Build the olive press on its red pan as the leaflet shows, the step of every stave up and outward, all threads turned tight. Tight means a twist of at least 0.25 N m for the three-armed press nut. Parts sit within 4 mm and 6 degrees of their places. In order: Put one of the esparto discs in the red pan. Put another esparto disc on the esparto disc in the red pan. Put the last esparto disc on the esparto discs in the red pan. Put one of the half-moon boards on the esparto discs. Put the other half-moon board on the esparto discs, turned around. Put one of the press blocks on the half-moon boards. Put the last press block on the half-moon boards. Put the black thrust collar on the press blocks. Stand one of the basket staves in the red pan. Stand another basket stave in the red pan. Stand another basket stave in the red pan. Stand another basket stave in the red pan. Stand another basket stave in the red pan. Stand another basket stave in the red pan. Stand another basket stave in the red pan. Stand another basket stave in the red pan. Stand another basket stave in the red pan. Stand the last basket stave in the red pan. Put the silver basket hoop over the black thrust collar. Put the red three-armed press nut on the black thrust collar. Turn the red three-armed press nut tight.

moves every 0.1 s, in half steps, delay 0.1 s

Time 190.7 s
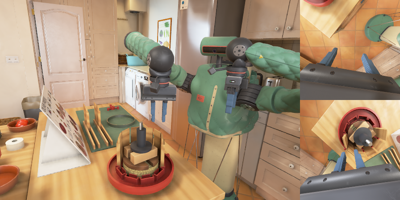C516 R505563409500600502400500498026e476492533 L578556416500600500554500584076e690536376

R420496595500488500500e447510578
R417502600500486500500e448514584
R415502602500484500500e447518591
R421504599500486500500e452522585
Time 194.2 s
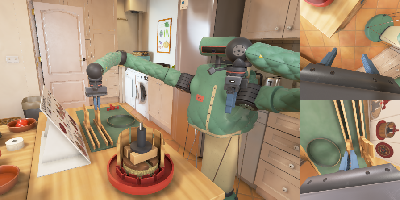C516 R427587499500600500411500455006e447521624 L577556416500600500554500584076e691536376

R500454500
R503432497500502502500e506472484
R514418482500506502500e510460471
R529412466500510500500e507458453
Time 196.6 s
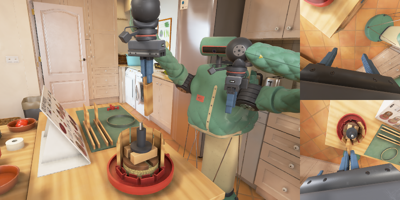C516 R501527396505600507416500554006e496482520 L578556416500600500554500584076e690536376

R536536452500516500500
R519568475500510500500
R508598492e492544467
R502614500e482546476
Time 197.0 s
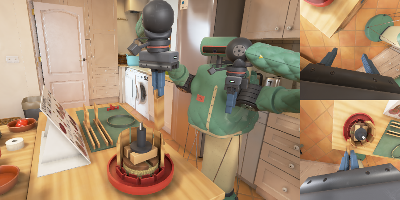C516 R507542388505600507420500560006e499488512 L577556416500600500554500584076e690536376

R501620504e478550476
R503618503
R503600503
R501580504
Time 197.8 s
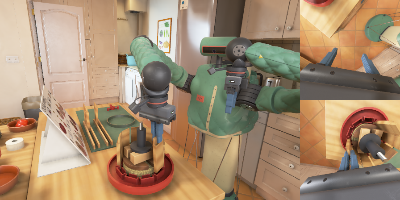C516 R507576388505600507420500560006e491499510 L577556416500600500554500584076e690536376

hold
hold
R499500504
R499504506
R501504506
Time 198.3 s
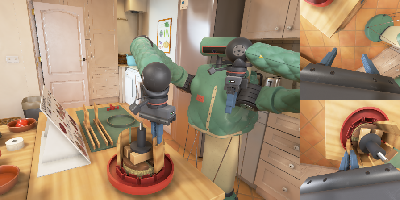C516 R507576388505600507420500560006e491499510 L577556416500600500554500584076e690536376

R501504504
R498502500
R498500499
R498500500498500500500
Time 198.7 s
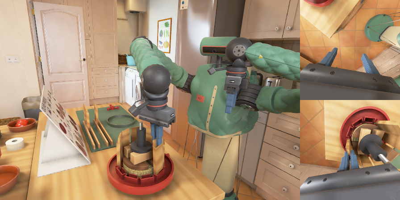C516 R507578388505600507420500560006e491500509 L577556416500600500554500584076e690536376

R500504502497500503500
R504510507493500506500
R507514511490500509500
R507516513489500507500
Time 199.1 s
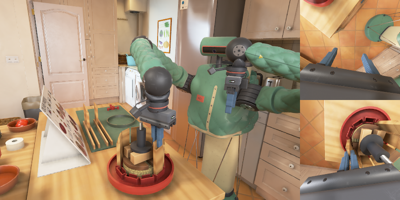C516 R508580389502600503420500560006e490498511 L577556416500600500554500584076e690536376

R507516513491500504500
R504508509
R501500506
hold
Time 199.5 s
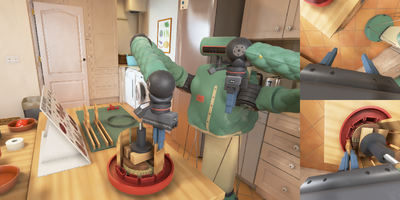C516 R509582390500600499420501560006e489497513 L577556416500600500554500584076e690536376

hold
R501500504502500500520
R501498504
hold
R501494504500500500500
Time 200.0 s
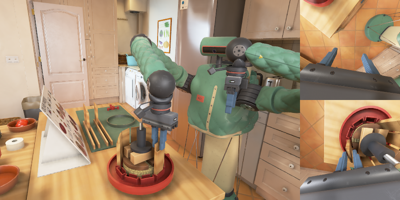C516 R509583390500600500420500560026e489497513 L577556416500600500554500584076e690536376

R501474504
R501452504
R497424507e516484496
R493410512500498500500
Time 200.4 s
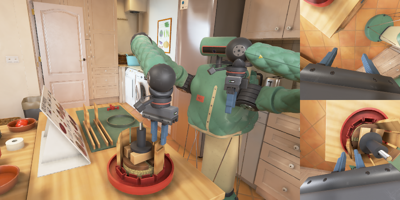C516 R508574390500600500420500560026e491493515 L577556416500600500554500584076e690536376

R476412528500492500500
R460438549500486500500
R438464568500480500500
R422486586500474500500e445506564
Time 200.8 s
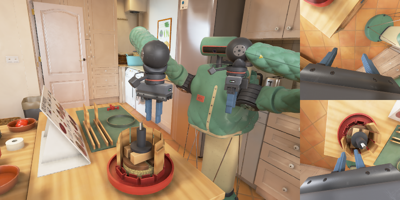C516 R499559400500600500414500552026e485488526 L577556416500600500554500584076e690536376

R415502594500472500500e439512572
R414504598500470500500e436518577
R416506598500470500500e440522576
R414506598502470500500e442528577
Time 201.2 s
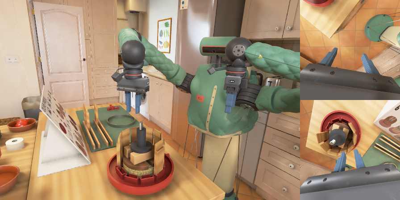C516 R480561420500600499405500531026e471488547 L577556416500600500554500584076e691536376

R414506596502470500500e446530576
R414508596500470500500e451532578
R412508599500470500500e455534579
R411506601502470500500e459534580
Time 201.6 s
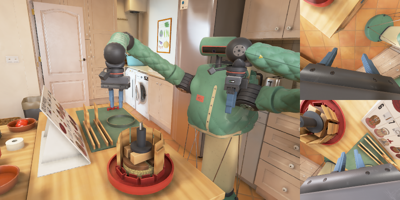C516 R460563441500600499400500508026e460494569 L577556416500600500554500584076e691536376

R414506598502472501500
R414506596500472502500
R414506598500470500500e471538577
R414506598500470500500e476536573
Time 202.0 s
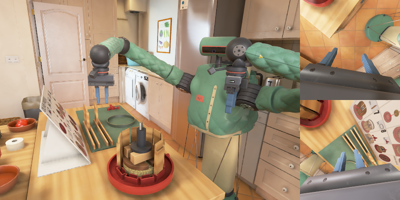C516 R441565463500600500401500485026e453500590 L577556416500600500554500584076e691536376

R412506599500470500500e480538571
R416508596500472500500e482540564
R422516588500474500500e484540555
R429530581500476502500e484542547
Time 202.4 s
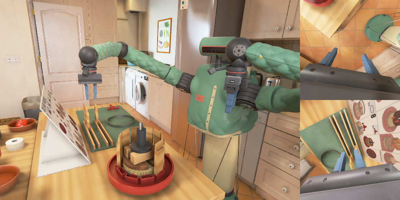C516 R422568483500600499407500464026e449508608 L577556416500600500554500584076e691537376

R446552560502482501500e485542530
R468570538502488500500e484540512
R484574520500494500500e485538499
R497560507e487530491
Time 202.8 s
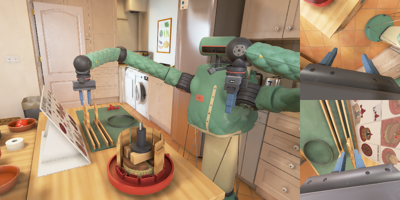C516 R414582492500600500411500455026e447516615 L577556416500600500554500584076e691537376

R500536502
R500516502
R503504503
hold
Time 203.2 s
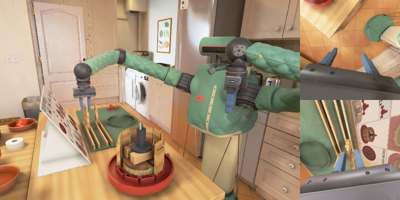C516 R414588492500600500411500455026e446518615 L577556416500600500554500584076e691537376

hold
hold
R500498502500500500474
hold
hold
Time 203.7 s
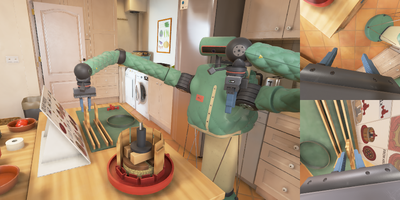C516 R414588492500600500411500455009e446518615 L577556416500600500554500584076e691537376

hold
hold
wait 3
R500488502
R500476502
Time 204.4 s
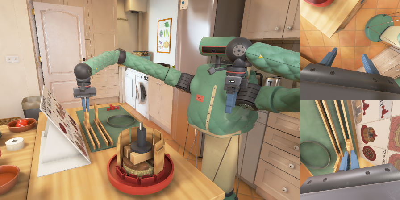C516 R414587492500600500411500455006e446518614 L577556416500600500554500584076e691537376

R500454502
R503432497500502500500
R515418484500508500500e509466469
R529414466500516500500e514454454
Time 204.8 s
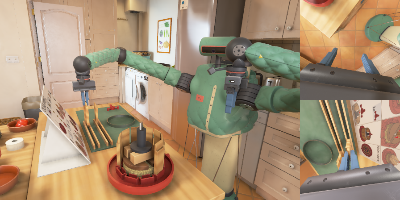C516 R415574490501600500410501457006e448513613 L577556416500600500554500584076e691537376

R546424442500528500500
R558442425502536500500
R568452412501540498500e515462406
R570456407500542498500e520460401
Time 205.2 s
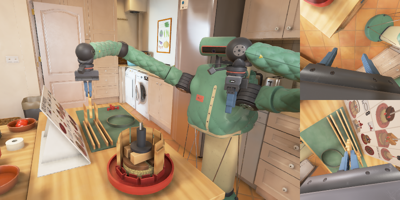C516 R427561474502600501402502482006e451503598 L577556416500600500554500584076e691537376

R571458409500542500500e522464400
R573458409500544498500e525466397
R575458408501544498500e532468394
R573458409501542498500e536470393
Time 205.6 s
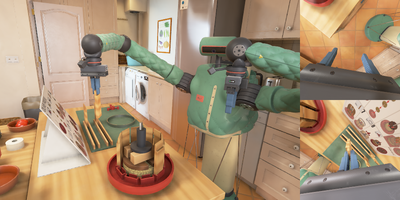C516 R443552453503600501401503515006e458493579 L577556416500600500554500584076e691536376

R572458405501544498500e542472389
R570458407502544500500e544478393
R573458409502542500500e550482391
R573458409502544500500e556484390
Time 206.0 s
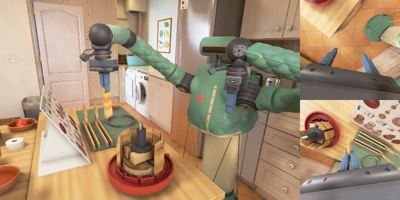C516 R459543431505600502412503547006e469486558 L577556416500600500554500584076e691536376

R571458409502544500500e560488389
R573458409502544500500e564494388
R571458409502542500500e567502392
R569460410502542500500e572508386
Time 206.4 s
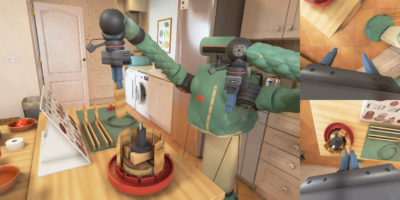C516 R476534410506600503433502574006e483481536 L578556416500600500554500584076e691536376

R571460409502542500500e578516385
R571462411502542500500e581526382
R565476421502538500500e575536390
R556498431502534500500e563542403
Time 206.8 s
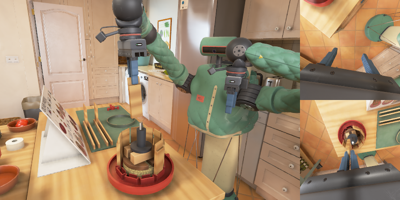C516 R491527390507600503459500591006e500483516 L578556416500600500554500584076e690536376

R538536452502524500500e538546427
R523568474500514500500e509546453
R508598492e487546472
R500614500498502499500e476548479
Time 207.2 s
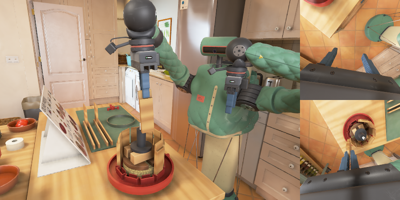C516 R497542382508600503470499596006e502488509 L577556416500600500554500584076e690536376

R501620504e474550477
R501620504500500500500
R503600503
R503580503
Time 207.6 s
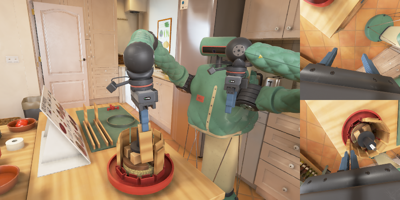C516 R497568382508600503471500596006e496496508 L577556416500600500554500584076e690536376

R501546504
R499522504
R499506506
hold
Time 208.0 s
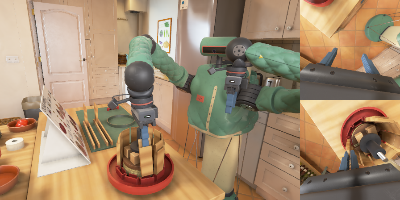C516 R497576382508600503471500596006e495498507 L577556416500600500554500584076e690536376

hold
R500498502
hold
hold
R501498504
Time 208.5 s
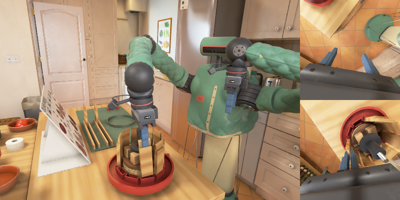C516 R497576382508600503471500596006e495498507 L577556416500600500554500584076e690536376

R501502506
R499504506
R499504504
R497502503
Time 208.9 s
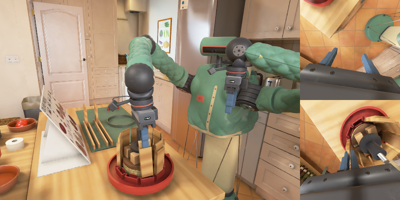C516 R497577382508600503471500596006e494499507 L577556416500600500554500584076e690536376

R494500501
R496500501
R501504504499500502500
R507510504496500507500
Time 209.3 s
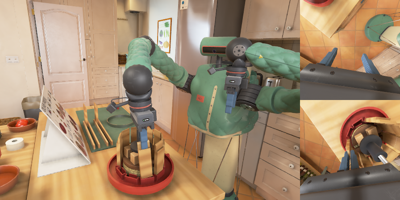C516 R496578382509600503471500596006e494499507 L577556416500600500554500584076e690536376

R510514508496500511500
R512516507496500511500
R512516505496500509500
hold
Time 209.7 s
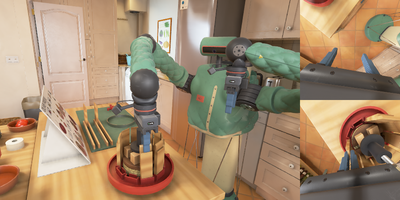C516 R498582383502600500471500596006e496496508 L578556416500600500554500584076e690536376

R501500504
hold
hold
R501500504500500500520
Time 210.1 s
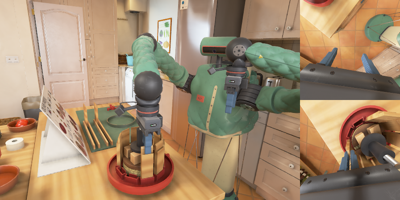C516 R499583383501600499471501596006e496496508 L577556416500600500554500584076e690536376

R501498504
hold
R501494504
R501476504e514506482
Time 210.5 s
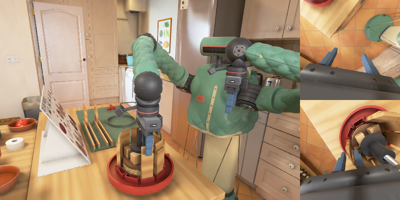C516 R499583383500600500471501596026e496496508 L577556416500600500554500584076e690536376

R501454504e517498486
R501424504e516494490
R499404506e515490494
R494398516500496502500
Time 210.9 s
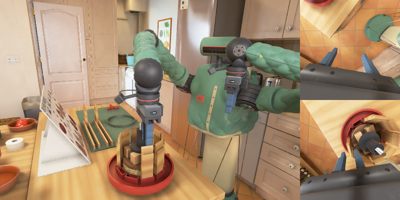C516 R499568383500600500471501596026e499490510 L578556416500600500554500584076e690536376

R484402528500490500500
R470426554500482500500
R455454579500472500500
R445476595500464500500
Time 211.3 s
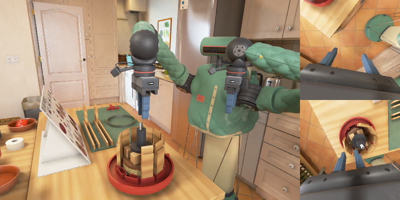C516 R492552394500600499458500591026e494483522 L577556416500600500554500584076e690536376

R437490607500460500500e437496581
R436496612502460500500e436502585
R437496614502458500500e436508587
R438496611500458500500e440514586
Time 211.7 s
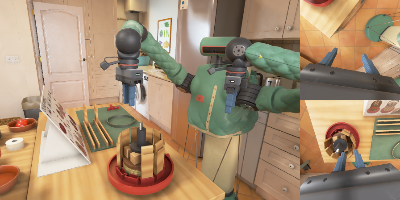C516 R478551417500600500432500573026e480480544 L577556416500600500554500584076e690536376

R436496612500458500500e441518590
R435494614502458500500e443522590
R437496614502458500500e449526590
R436498612500460500500e455530589
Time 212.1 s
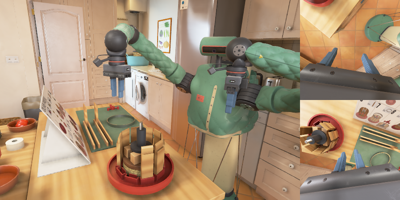C516 R464551442500600500412500547026e467483569 L577556416500600500554500584076e691536376

R436496610500460500500e459532588
R436496612502458500500e462534589
R437496614502458500500e466538590
R438496609500460500500e471540587
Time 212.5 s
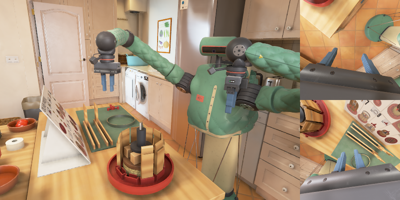C516 R449551466500600500402500517026e459489593 L577556416500600500554500584076e691536376

R436496612500458500500e476542588
R436496612502458500500e479542585
R436496612502458500500e485544584
R438496609500460500500e488544579
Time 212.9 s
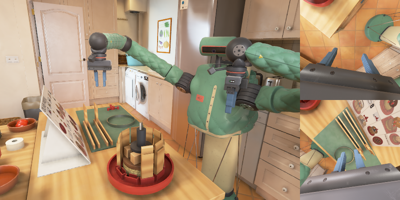C516 R435550490501600500401500485026e456497615 L577556416500600500554500584076e691536376

R438500609500460502500e492546578
R445516597500464502500e493544565
R457536578502472500500e491544547
R471564552502482500500e487544530
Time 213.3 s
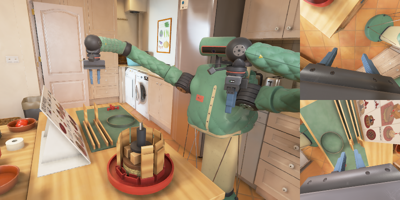C516 R422555510500600500409500459026e455507633 L577556416500600500554500584076e691537376

R484592528500490500500e483548514
R495606512500494500500e482544502
R499606504e482538494
R502590501e483532490
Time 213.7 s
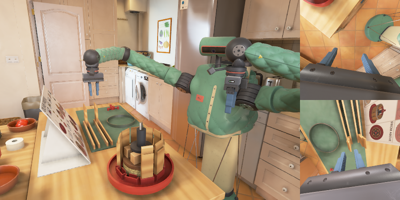C516 R420577514500600500411500454026e452517637 L577556416500600500554500584076e691537376

R503568503e487526489
R503538503
R502516501
hold
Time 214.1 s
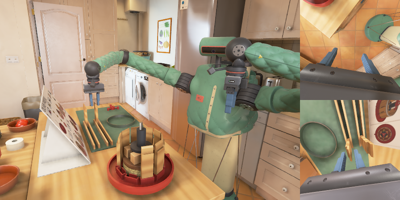C516 R420588514500600500411500454026e450520637 L577556416500600500554500584076e691537376

R500498502
hold
hold
R502498501500500500474
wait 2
R500496502
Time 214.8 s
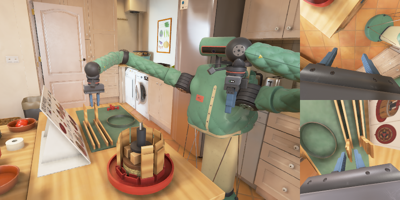C516 R420588514500600500411500454016e450520637 L577556416500600500554500584076e691537376

hold
hold
hold
hold
R502488501
